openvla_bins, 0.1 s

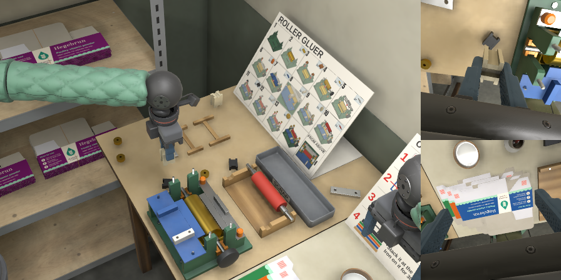R 325 207 911, -1 69 72, 49 64 -60, 110. L -110 29 1297, -2 68 73, 42 67 -62, 24. Base. Camera 1103, 1 -69 -73

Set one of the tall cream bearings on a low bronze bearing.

128 128 128 128 128 128 255 135 129 114 128 126 126 0 128 128 128
